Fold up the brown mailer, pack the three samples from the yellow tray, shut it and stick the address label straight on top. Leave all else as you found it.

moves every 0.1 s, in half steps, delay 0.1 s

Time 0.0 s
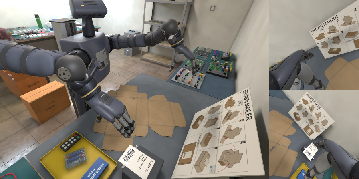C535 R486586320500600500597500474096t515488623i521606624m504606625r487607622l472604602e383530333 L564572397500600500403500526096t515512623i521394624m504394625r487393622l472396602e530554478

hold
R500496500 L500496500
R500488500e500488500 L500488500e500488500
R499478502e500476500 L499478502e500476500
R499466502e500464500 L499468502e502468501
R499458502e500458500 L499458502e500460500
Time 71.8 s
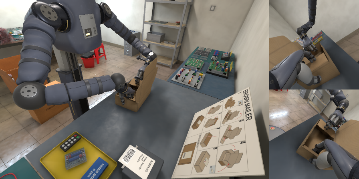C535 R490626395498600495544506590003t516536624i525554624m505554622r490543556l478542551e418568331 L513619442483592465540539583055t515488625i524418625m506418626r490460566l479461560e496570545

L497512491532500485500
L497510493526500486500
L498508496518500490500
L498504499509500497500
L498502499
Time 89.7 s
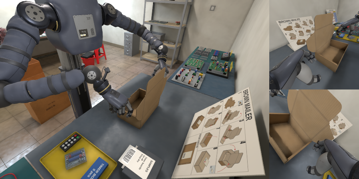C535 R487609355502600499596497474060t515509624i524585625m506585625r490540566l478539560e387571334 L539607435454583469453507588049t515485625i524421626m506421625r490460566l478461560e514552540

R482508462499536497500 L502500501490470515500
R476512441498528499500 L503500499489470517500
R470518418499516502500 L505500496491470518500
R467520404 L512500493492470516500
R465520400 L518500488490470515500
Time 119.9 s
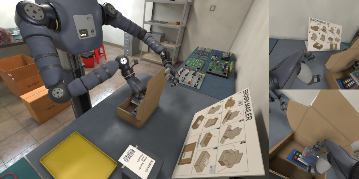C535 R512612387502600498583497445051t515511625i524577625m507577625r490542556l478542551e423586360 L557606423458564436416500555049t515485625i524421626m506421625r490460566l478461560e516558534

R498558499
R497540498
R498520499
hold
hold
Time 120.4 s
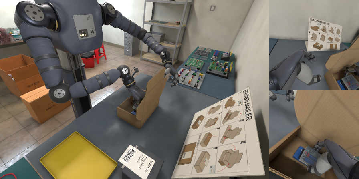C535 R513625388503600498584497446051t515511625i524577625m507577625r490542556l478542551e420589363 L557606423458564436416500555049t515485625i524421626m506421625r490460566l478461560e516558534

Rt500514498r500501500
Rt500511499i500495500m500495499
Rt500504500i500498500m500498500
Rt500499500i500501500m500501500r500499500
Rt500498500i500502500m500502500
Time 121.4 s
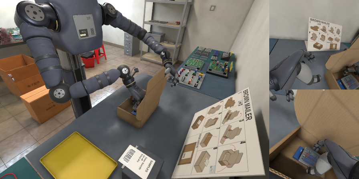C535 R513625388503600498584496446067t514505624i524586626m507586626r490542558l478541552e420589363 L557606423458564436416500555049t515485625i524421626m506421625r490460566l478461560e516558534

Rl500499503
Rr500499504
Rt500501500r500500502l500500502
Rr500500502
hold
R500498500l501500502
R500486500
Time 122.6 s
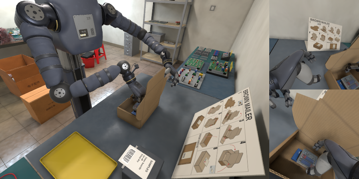C535 R513618388503600498584496446070t515504624i524589626m507590626r490540566l479539559e422588361 L557606423458564436416500555049t515485625i524421626m506421625r490460566l478461560e516558534

hold
hold
R498482499t500504500i500497500m500496500
R495466497501502498500t500506500i500495500m500493500
R480464480511504495500t500505500i500498500m500498499
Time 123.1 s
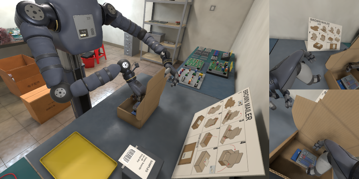C535 R513616388503600498584497446069t515505624i524589626m507589626r490540566l479539559e423587361 L557606423458564436416500555049t515485625i524421626m506421625r490460566l478461560e516558534

R460474459519506493500t500502500i500498500m500497500
R447486446525508490500t500504500i500496500m500495500
R440498441527510489500m500495500e404498456
R440502441527510489500t500504500i500496500m500496500
R444504444527508489500i500499500
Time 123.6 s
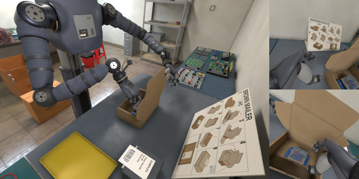C535 R503610378511598515580500440055t515512624i524583626m507581625r490540566l479539559e407587353 L557606423458564436416500555049t515485625i524421626m506421625r490460566l478461560e516558534

R450514453523508491500t500507499i500496499m500496499r500500499l500500499
R460524462519506493500t500501500i500499500m500499500r499500500l500499500
R480532480511504495500i500499500m500501500
R494538494r500500501l500500501
R500526500
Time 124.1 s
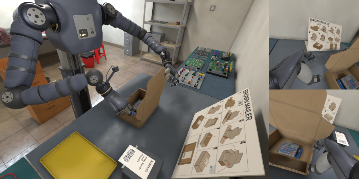C535 R491615367520592532577506436048t515516624i524580625m507578625r490540566l479539559e385585347 L557606423458564436416500555049t515485625i524421626m506421625r490460566l478461560e516558534

hold
R499520502t499499500
hold
Rt498499500 L501500496
R498520503i499501500 L491498485
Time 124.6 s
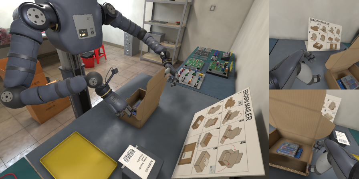C535 R492616367521592532577505436050t516514624i525578625m507579625r490540566l479539560e385585348 L557606423458564436416500555049t515485625i524421626m506421625r490460566l478461560e516558533

L481494471
Ri498502500 L466490461
Ri498501501 L454490460e514482493
Rt497499501i498502501 L450494489
L452498521
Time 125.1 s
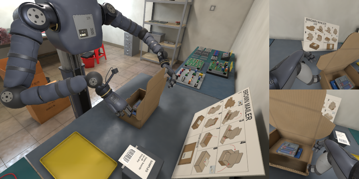C535 R492616367521592532577505436050t516514624i524579625m507579625r490540566l479539560e385585348 L549604416458564436416500555049t515485625i524421626m506421625r490460566l478461560e518556531

L448502528
R499522502499500504500 L444504520
L441502499500494500500e467530521
L440498482500488500500i500503500e456560509
R496522502 L445496466499482494500i500504500
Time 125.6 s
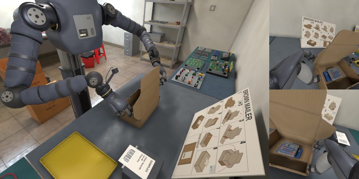C535 R492615367521592533577505436049t514514625i523578625m507579625r490540566l479539560e385584347 L535604420460564435415500553051t515485625i523418626m506420625r490460566l478461560e513556540

Ri500503500 L454496453493478488500
Ri500503500 L468498447491474485500i501504499
L478500447494470484500i501504499
L486502448495466482500
Rt499498499 L494504448495466482500
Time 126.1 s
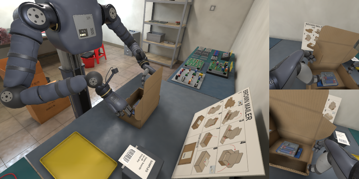C535 R492616367521592533577505436049t514515625i523579625m507579625r490540566l479539560e385584347 L524603409482564425406512533049t515486625i523422625m506420625r490460566l478461560e494582532

L501506448498466484500i501500500e414572412
L509508446499466487500e423556406
Rt499498500i500503501 L518508447498472492500i501499501e442538409
L525510452501478496500i501498501e466522418
L524508463501486498500i501497501
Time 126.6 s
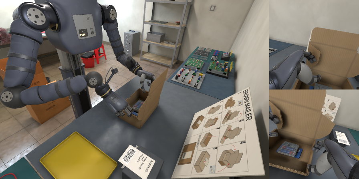C535 R492616367522592532577504436050t515515624i524579625m507579625r490540566l479539560e385585348 L526603396514562423403525503048t515486625i524424625m506420625r490460566l478461560e472600509

L519506479
Rt498498501 L502504501501504503500i500497500e498500503
Ri499504500 L485502523501512506500i500496500e499496538
L474500550502518508500e517484576
R499518502 L473498566501526510500
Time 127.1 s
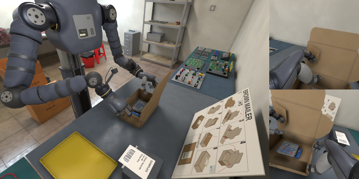C535 R491616367522592532577504436049t516515624i524579626m507579625r490540566l479539560e384585348 L528604394515562423403525501049t515486625i524422625m506421625r490460566l478461560e470601505

R495504504 L484500564503532514500
R489486502501500503500t498497500 L499500557505532518500
R483474482510498492500t500499500i499501500 L504500548511530517500i499499500
R478470461518494483500t501501500i500498500 L502502544517526511500i499501500
R473478451523492479500i500497500 L497502537526518505500
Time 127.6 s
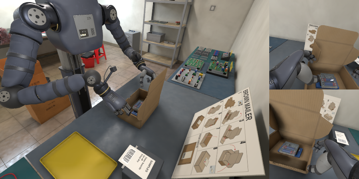C535 R490613366522591536577506437053t514513625i523583626m507579625r490540566l479539560e381583346 L523604410487566426405512527051t515486625i524419625m506421625r490460566l478461560e487587531

R475486447524494478500e435446467 L493502529533512500500
R480490446524494478500 L493506522535508497500
R486490445524494478500 L494508520535508497500
R500490438522494478500 L496508517535508497500
R520490429520494480500 L497512512535508497500
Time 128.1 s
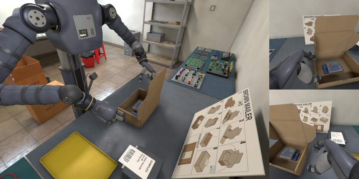C535 R484608353536575556582503443051t515514625i523580626m507579625r490540566l479539560e366568337 L521606419479584450408500540050t515486625i523420625m506421625r490460566l478461560e501576534

R548494431514498486500 L499528494526506498500e523502462
R567498441 L504544476514504497500
R562500460 L506550480506502499500
R546498473 L502546494
R523498487500500500500 L499526502500500500500
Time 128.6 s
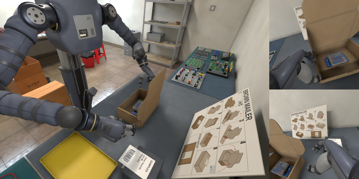C535 R497606336542564564584500445051t515514625i523580626m507579625r490540566l479539560e378570335 L522615418478593469410494544050t515486625i523420625m506421625r490460566l478461560e505578525

hold
L497520501
R504502498 Lt498501500
R504502501
R511498512
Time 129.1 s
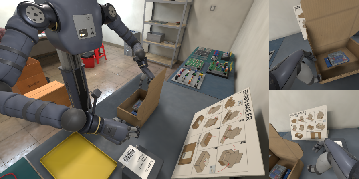C535 R499606334542564564584500445051t515514625i523580626m507579625r490540566l479539560e381571335 L522616418479592468411495544050t516486624i524420625m506421625r490460566l478461560e504578525

R518496527
R521492545 Lt497500500
R517490557 Li499501501
R493492551
R464498536 Lt497500500
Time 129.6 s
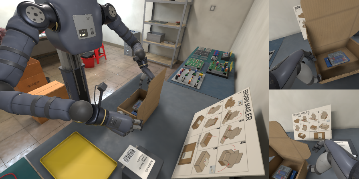C535 R503604344542564564584500445051t515514625i523580626m507579625r490540566l479539560e383572336 L522616418479592468410495544050t516486624i524421625m506421625r490460566l478461560e504578525

R454500534
R458504542 Lt496500500i498500500
R473502552500504500500i501497500
R491498561500512500500 Lt497500500i499499500
R511494567496518495500
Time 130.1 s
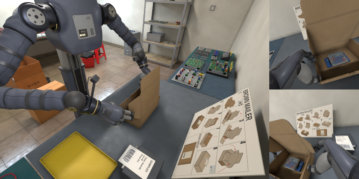C535 R493604355543565563583500444052t515514625i523582626m507580625r490540566l479539560e372571337 L522616418479592468410495544050t515486624i523421626m506421625r490460566l478461560e504579525

R526494563492522490500i501496499
R535498552489526488500
R539500543487530487500
R543502533487532487500
R545504527486532488500i500500501
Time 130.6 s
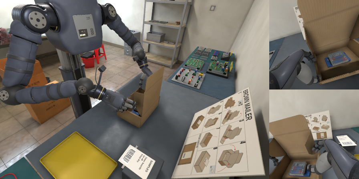C535 R499602369561564546567488427050t515514625i524578625m507580625r490540566l479539560e374592360 L522616418479592468410495544050t514486624i523421625m506421625r490460566l478461560e504578525

R549508520487534491500 Lt499500500
R553508514487534494500e559532621
R555508507492528497500i501502500e562516577
R556510499497520498500e560508540
R545510494498512499500i501503500e547502509
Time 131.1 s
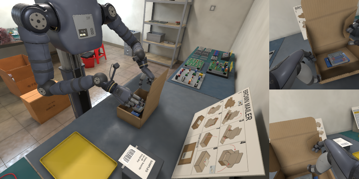C535 R512603373576562518542475413049t515514625i524577625m507580625r490540566l479539560e388603392 L522616418479592468410495544050t515485624i524420626m506421625r490460566l478461560e504578525

R530506491e528498490
R518504495i500503500e515498488
Ri500504501e506500494 Lt497500501
R506504499
R506504499501500503500i500505501 Lt497501501
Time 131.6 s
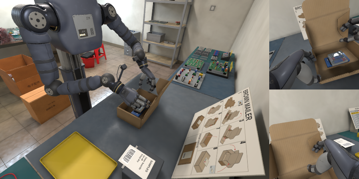C535 R518604371578562513536473411049t515514625i524577625m507579625r490540566l479539560e394603392 L522616418479592468410495544050t516485624i524420626m506421625r490460566l478461560e504579525

Li500501499
Ri500505500
R501504498t500504500i500498500m500497500 Lt496502500
R487502501502496501500t500505500i500495500m500495500e480496472 Li499501500
R469500503503490502500t500505500e459490442 Lt495502499
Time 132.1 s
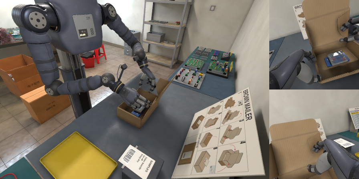C535 R518604371577562513536474411048t515515625i523577626m507579625r490540566l479539560e394603392 L522616418478592468411494544049t516485625i524421625m506421625r490460566l478461560e505578525

R446500502507482504500t500505500i500497500m500495500e435484424
R430498501508474506500t500502499m500499500e420474414 Li499500501
R435498493512470508500t500507499i500496500m500497500r500500498l500500498e426458398
R449500483512468510500t501511498i500494499m500495499r500500497l501500497e443442386 Lt495501500
R462494477511468512500t501512498i500494499m499494499r500500497e461432381
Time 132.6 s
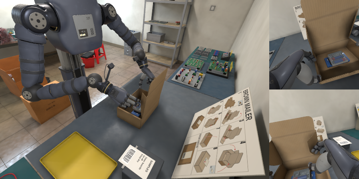C535 R503603372571563530553481417035t515522624i523571625m507573625r490540566l479539559e378597371 L522616418479592468410495544050t516486624i524421625m506421625r490460566l478461560e504579525

R470486480507470514500t500497500i500503500m500501500r500500502l500500501e476426388
R484468492493478517500m500503501r500500502e504438414
R502452504481484518500t499492502r500500502l500500502 Li500499501
R511444512475484517500 Lt495500500
R513444513473484518500i501502500 L498520503
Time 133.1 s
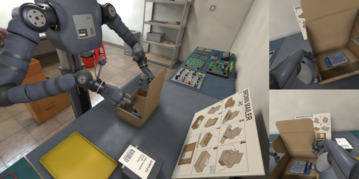C535 R496597370553573544572489432032t515523624i523570625m506571625r490540566l479539559e376582346 L522616418479592468410495544050t515486624i523422625m506421625r490460566l478461560e504578525

R516444513473488518500 Li500498500
R520442513473490518500 Lt494501500
R526440515473492518500
R532440516472494520500i500499500 Lt494501500
R538442515472498520500
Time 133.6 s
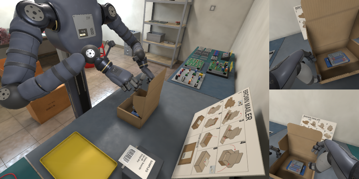C535 R499581373535590527581486444035t515522625i524572625m506571625r490540566l479539559e398576338 L522616418479592468410495544050t516486624i524421625m506421625r490460566l478461560e504578525

R543442514471502519500
R545442515471504519500 Lt493501500
R546444514472506520500
R560452504477504516500e598436519
R575464492482502512500 Li500498500
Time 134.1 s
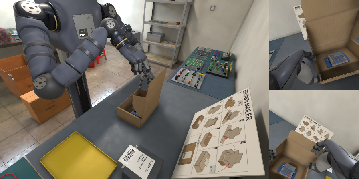C535 R509565377517598501583486446034t515522625i524571625m506571625r490540566l479539559e431563341 L522616418479592468410495544050t516486625i524421625m506421625r490460566l478461560e504578525

R569482483488502507500
R555496481
R530502487 Lt493501499
hold
Li500498501
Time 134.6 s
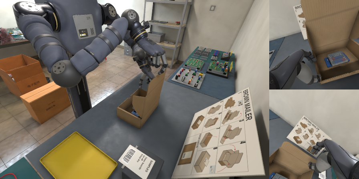C535 R524560373511599492583486446034t515522625i524571625m506571625r490540566l479539559e444554345 L522616418478592468410494544050t516486625i524421625m506421625r490460566l478461560e504579525

R503502499
R504504498t500505499i500497500m500497500 Lt492501500
R507518497t500507499i500496500m500495500 Li500497501
R508536496t500506500i500496500m500495500
R509544494i500496500m500495500
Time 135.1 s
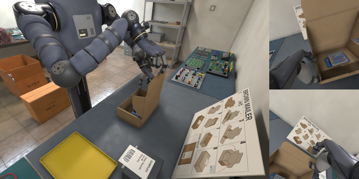C535 R524561373512599492583486446028t515526624i524569625m506569625r490540566l479539559e443555345 L522616418479592468410495544050t515486624i524421626m506421625r490460566l478461560e504579525

R509542494t500503500i500496500m500495500 Li500497500
R507528497t500504500i500496500m500495500
Rt500504500i500496500m500495500
R503502499t500504500i500496500m500495500
Rt500504500i500496500m500495500
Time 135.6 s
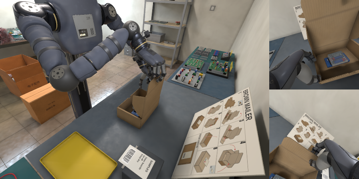C535 R526569372512599492583486446015t515532624i524563625m506561625r490540566l479539559e441559345 L522616418479592468410495544050t515486624i523421625m506421625r490460566l478461560e504579525

Rt500505500i500495500m500495500
Rt500505500i500495500m500495500
Rt500505500i500495500m500495500
Rt500505500i499495500m500496500
R499502502496500495500t500500499i499495500m500499499
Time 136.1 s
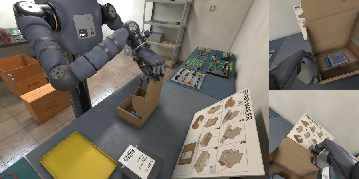C535 R526569372512599492583486446002t515538625i524555625m506554626r490540566l479539559e441559345 L522616418479592468410495544050t515485624i523421625m506421625r490460566l478461560e504579525

R495504504492500487500t501512495i498495498m499493496r500500499l500500499 Lt493502499
R488506507487500480500t503525489i497490495m499488493r500500497l500500497 Li501497500
R485506509483500472500t505535482i497486492m498484490l501500497
R486508510479500470500m498483490r500500497e467518488
R488510507479500470500t504532483i496485493r500500497l501501498 Li500497500
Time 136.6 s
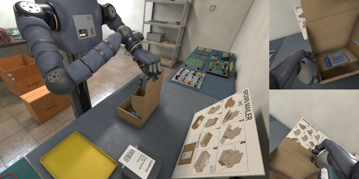C535 R523569374527595483580468449000t515541624i524553625m508553625r490540563l479539557e436563344 L522616418479592468410495544050t515486624i524421625m506421625r490460566l478461560e504579525

R493514507481500471500l501500498
R497518505481500471500t503531484r500500497l500500498
R498524499480500468500t505530485i498483492m497481489r500500497l500500498
R502530497479500470500 Lt494502501i499499501
R505536496481500471500t505528485i499481491m497480488r500501498l500501498e474522502
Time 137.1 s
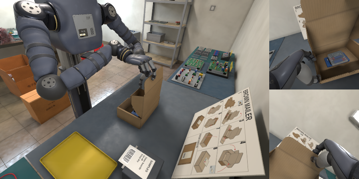C535 R521570375554577466565437458000t514543623i521555625m507554626r490540559l479539554e427568343 L521616418479592468410494544050t515485624i524419625m506421625r490460566l478461560e504578525

R510544492481500471500e476520503 Lt494503501i499500501
R518552488480502472500e480524508 Lt494504500i500501500
R523560484480502472500t504528485i498482492m497481489r499501499l500501499e487524513
R530564479482500473500 Lt494505500i500501500
R538568475483500475500
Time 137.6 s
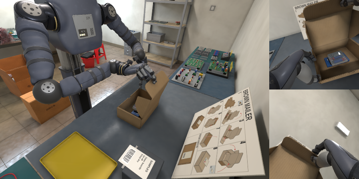C535 R524577374573550453542413473000t515543623i523555625m507555626r490541557l479541552e422574344 L522616418478592468410494544050t514485625i524419626m506421625r490460566l478461560e504579525

R544570474487500480500t504531483r500501499l500501499 Lt495504500i499501500
R543570475490500486500
R535558480493500493500i494485493m498483491r500501499 Lt495504499
R523544487497500498500
R504516498502500504500e504496501
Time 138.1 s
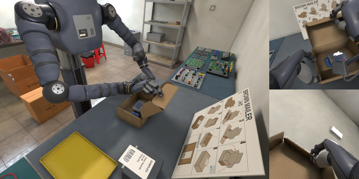C535 R534591367580529448524404484000t515541624i524554625m506554626r490542556l478542551e426579351 L522616418478592468410494544050t514486625i524421626m506421625r490460566l478461560e504579525

R486490507506500509500
R466468518508500513500 Lt496503500
R454456527509502515500
R445456533509502515500 Lt496502500
R437466537508502513500e476500486
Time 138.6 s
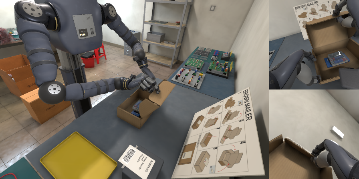C535 R528585372579536450530407481000t514542624i521554625m505554626r490542556l478542551e422577348 L522616418479592468410495544051t514486624i524421625m506421625r490460566l478461560e504578525

R433480540507502512500
R433494540505502511500t506533481r500501500
R445504533504500508500
R459508523504500505500e485510505 Lt496502501
R479508510502502504500 Li499501500
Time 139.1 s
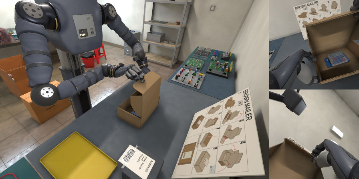C535 R510580383575545452538411476000t514541624i521554625m505554625r490543556l478542551e415580347 L522616418479592468410495544051t514486624i524420625m506421625r490460566l478461560e504578525

R496506499
hold
Lt496502500
Rt504528486i500487495m500486493 Lt497502500
R507502493502502504500t501511496i500495498m501495498
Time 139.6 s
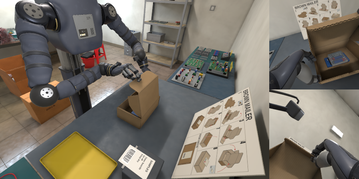C535 R507580385575546452539411475000t514541624i521554625m505554625r490543556l478542551e414581347 L522616418478592468411494544050t515486625i524420625m506421625r490460566l478461560e504578525

R513498487504502505500t500499500i499501500m501500500
R516498487504500508500t500499500i499502500m502502500
R518496488503500507500t500498500i499503500m500503500 Lt497502499
R518494488504502505500t500497500i499504500m500504500
R517490489506500509500t500488500i500513500m500512500r500500503l500499501
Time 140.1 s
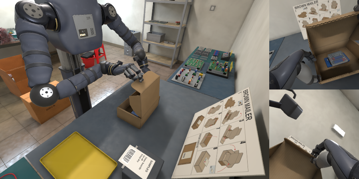C535 R509579383573550453542413473003t514538624i521556625m504556626r490543556l478542551e415580347 L522616418478592468411494544050t515486625i524421625m506421625r490460566l478461560e504578525

R512478493511500517500t501481500i501519500m501519499r500500504l501498505 Li499501500
R505466496516500523500t501482500i502516500m501517499r500499504l500498504e523484494
R502462501518500527500i502509500m501510500r500498506l501498505e529482495
R499462502518500531500i502503500r500497504l500499504e535482501 Lt497501501
R511464495518500531500m501501500r500498503l501499504e539480502
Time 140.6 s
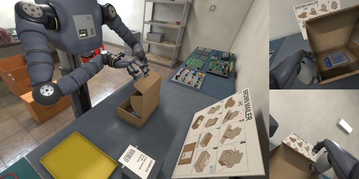C535 R511573382563567460556425464043t515518624i522576625m505577625r490542561l478540555e420576345 L522616418479592468410495544051t515486624i524421625m506421625r490460566l478461560e504579525

R526468486519500529500r500500502e542474501
R532476480519500529500r500500502
R533484479519500529500 Lt497501500
R532494480519500529500
R531502482519500529500
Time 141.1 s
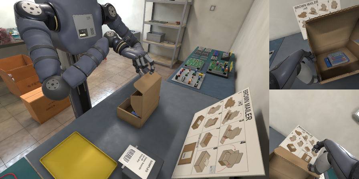C535 R516566379541588474574452453046t515517624i523577625m506577625r490540566l479539559e431570346 L522616418478592468411494544050t515486625i524421625m506421625r490460566l478461560e504578525

R528510483519500529500
R528514483519500529500
R529516481519500529500
R528516483519500529500e529476507 Li498501500
R523514487515500524500e523476501
